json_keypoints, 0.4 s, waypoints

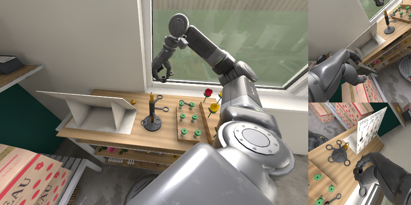R 401 -352 290, -13 -25 -96, 46 84 -28, 19, tips 15 29 124, 24 62 125, 6 66 126, -10 43 56, -22 42 51. L 312 299 402, 0 0 -100, -71 71 0, 46, tips 15 -16 124, 24 -77 126, 6 -77 125, -10 -40 66, -22 -39 60. Base. Head -35 47. Camera 57 -46 589, 56 -40 -73, -58 -82 0
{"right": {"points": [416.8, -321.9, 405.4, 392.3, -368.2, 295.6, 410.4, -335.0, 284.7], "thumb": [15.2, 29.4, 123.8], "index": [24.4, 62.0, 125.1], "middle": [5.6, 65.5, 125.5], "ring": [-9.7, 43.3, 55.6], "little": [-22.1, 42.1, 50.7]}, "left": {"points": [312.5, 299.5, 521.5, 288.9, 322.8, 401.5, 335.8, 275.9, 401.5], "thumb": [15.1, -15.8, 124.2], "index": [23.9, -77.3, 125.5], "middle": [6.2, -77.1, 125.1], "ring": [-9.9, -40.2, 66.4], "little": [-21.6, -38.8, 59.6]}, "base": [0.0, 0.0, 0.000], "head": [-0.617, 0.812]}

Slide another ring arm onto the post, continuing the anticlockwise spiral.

{"right": {"points": [391.3, -277.9, 426.9, 383.1, -322.3, 315.0, 387.4, -299.2, 308.2], "thumb": [16.0, 47.4, 118.1], "index": [22.6, 54.4, 122.6], "middle": [5.5, 54.9, 121.6], "ring": [-9.8, 43.5, 55.5], "little": [-21.8, 42.1, 50.7]}, "left": {"points": [312.3, 299.7, 521.5, 288.9, 322.9, 401.5, 335.7, 276.1, 401.5], "thumb": [15.3, -16.4, 125.0], "middle": [6.2, -77.9, 125.9], "ring": [-10.0, -40.5, 66.0], "little": [-21.4, -38.7, 59.7]}}
